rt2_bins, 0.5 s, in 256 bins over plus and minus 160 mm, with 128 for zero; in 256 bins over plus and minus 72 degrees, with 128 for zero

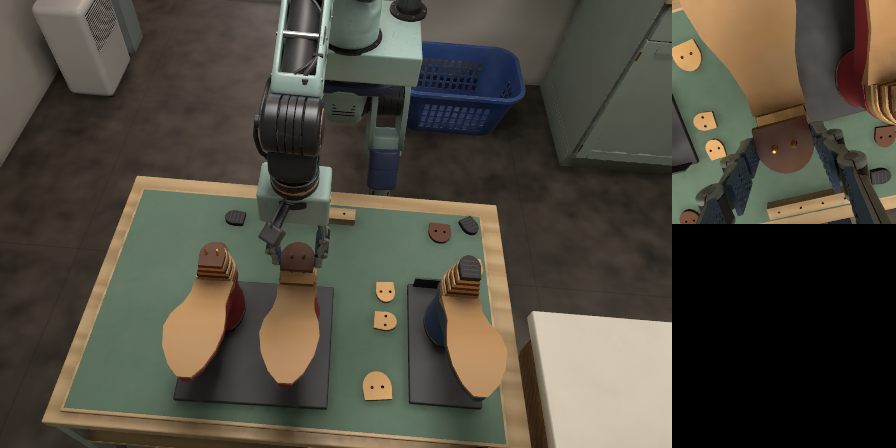R 621 -52 238, 0 0 -100, 1 -100 0, 54. Base. Camera 1050 5 932, -58 0 -82, -7 100 5

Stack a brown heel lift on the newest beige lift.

0 128 128 101 128 128 129 175 128 128 128
